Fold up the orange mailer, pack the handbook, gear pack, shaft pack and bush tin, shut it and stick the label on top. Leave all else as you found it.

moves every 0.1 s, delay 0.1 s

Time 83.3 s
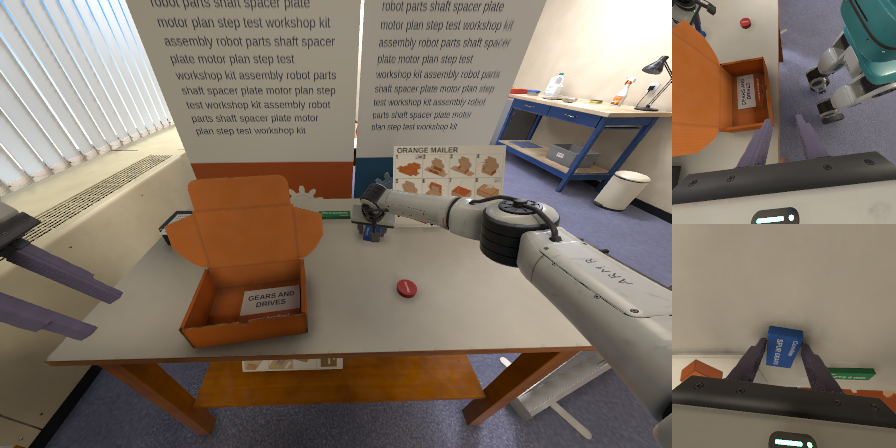C536 R532628412511584554402500521065e566552317 L416574296550587507514500401044e367545224 E485536

R500500500500500500490
R500499500500500500490
R500492500500500500490
R500482500
R500468500
R500459500
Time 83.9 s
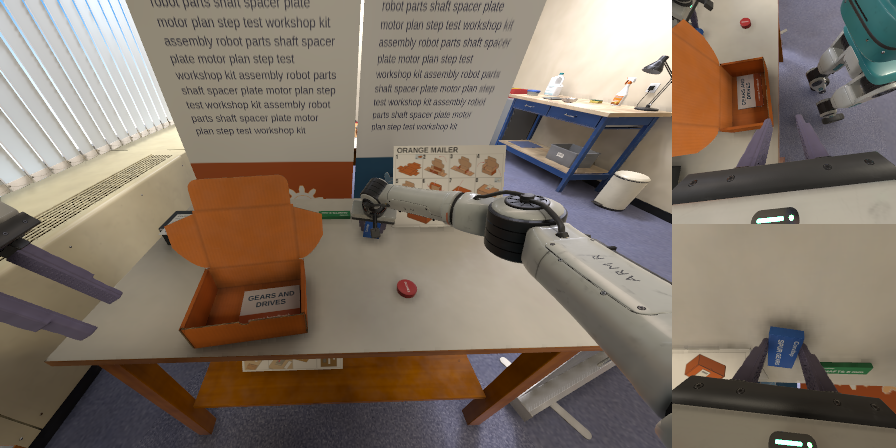C536 R532623412511584554402500521055e568550317 L416574296550587507514500401044e367545224 E485536

R500472500
R500491500
hold
hold
R490497479500498500500
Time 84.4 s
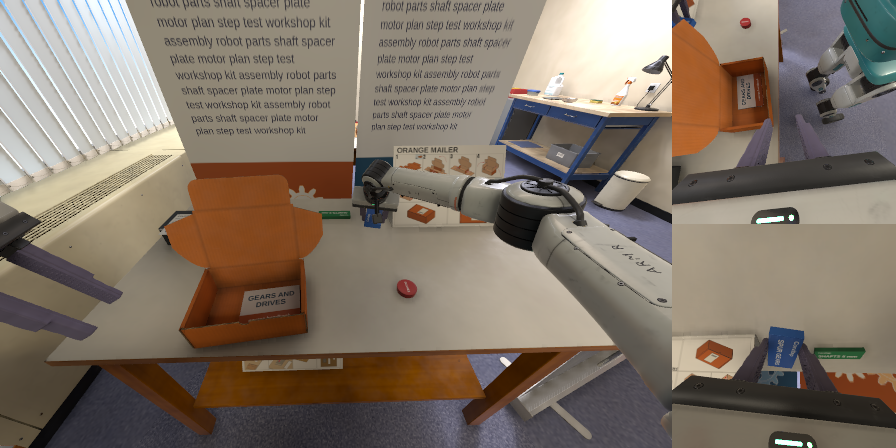C536 R532613412511584554402500521055e570545317 L416574296550587507514500401044e367545224 E485536

R480496458500496500500
R478495451500496500500
R478496451499497500500
R478496451499497500500
R478495451499496500500
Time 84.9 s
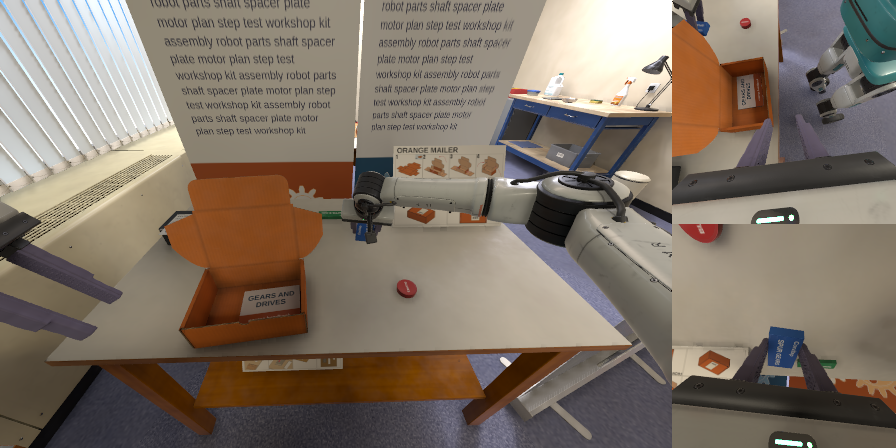C536 R523611392508583555401499516055e579541315 L416574296550586507514500401044e367545224 E485536

R478496451499496500500
R477496451499497499500
R477496451499497500500
R477495451499496500500
R477495451499496500500
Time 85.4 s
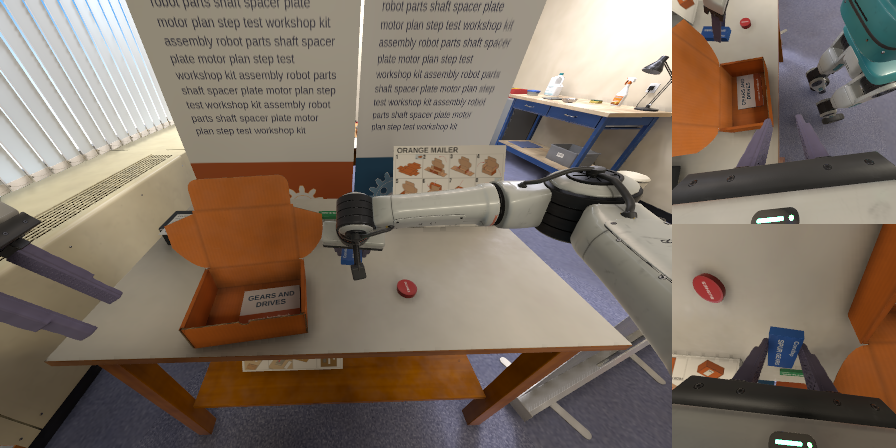C536 R509608362504584555400500508055e580539315 L416574296550586507514500401044e367545224 E485536

R477496451500496500500
R477496451500496500500
R477495451499496500500
R477495452499497499500
R476496453500497499500
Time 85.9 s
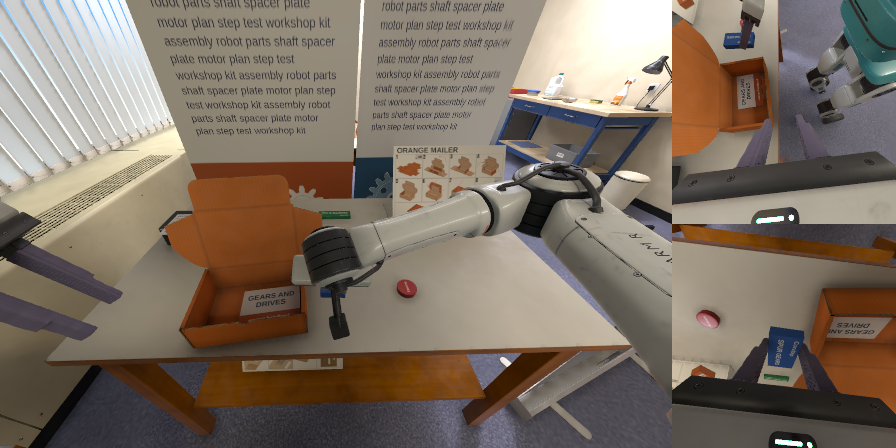C536 R496605335500584555400500500055e570539317 L416574296550587507514500401044e367545224 E485536

R469496460500496500500
R462496470499495500500
R455497489499495500500
R450497507500496501500
R449497516500496501500
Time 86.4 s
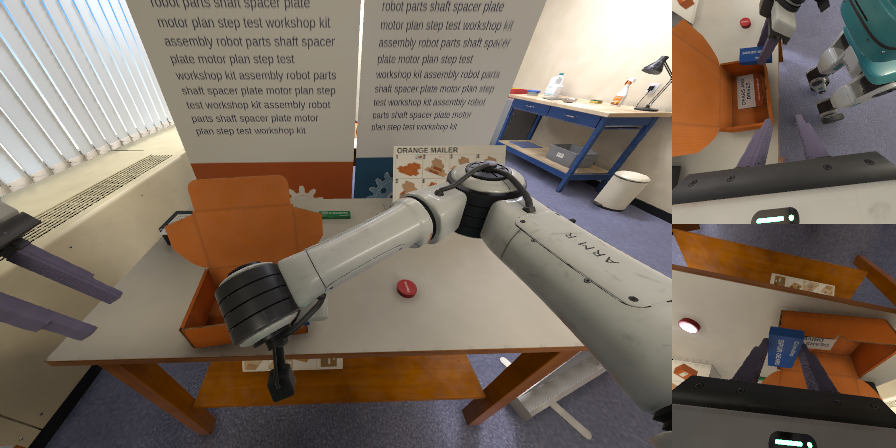C536 R476603320497584554400501493055e547538317 L416574296550587507514500401044e367545224 E485536

R449497519500495501500
R450497520501495501500
R453501519501496501500
R471520512
R491540505e494524497
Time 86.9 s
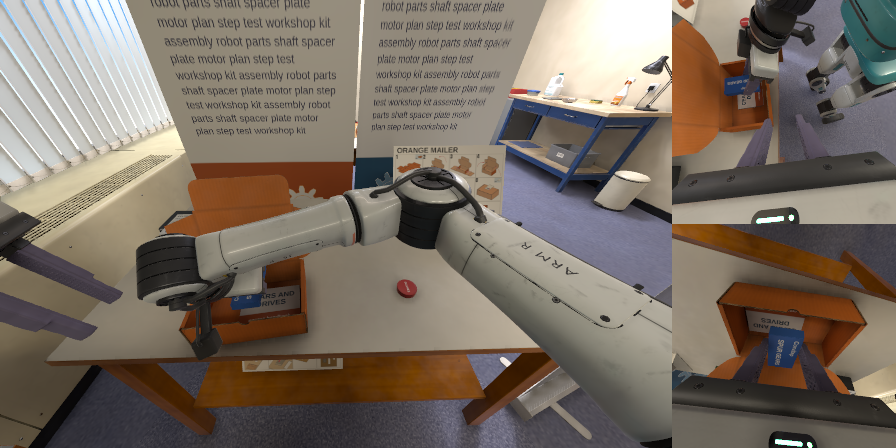C536 R450604329493584553401501486055e528538312 L416574296550587507514500401044e367545224 E485536

R500545502e501528499
R501541501
R500529500
R500517500500499500510
R501507500
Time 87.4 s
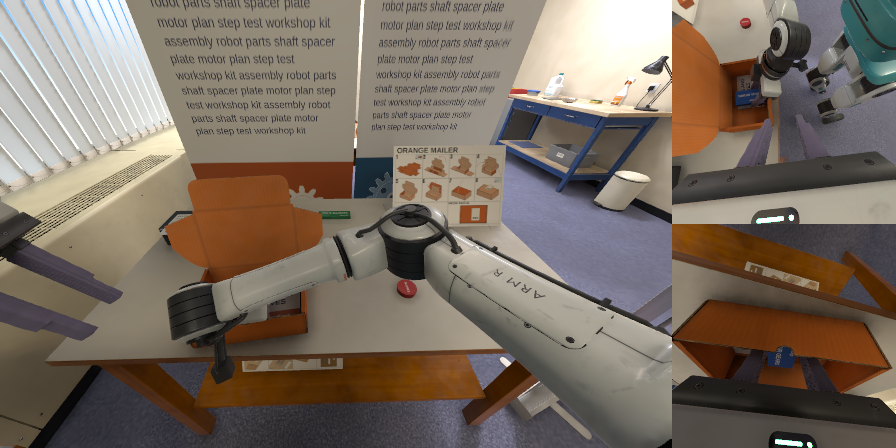C536 R449624330492584554401500486055e526550310 L416574296550587507514500401044e367545224 E485536

hold
hold
hold
hold
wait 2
R499480501
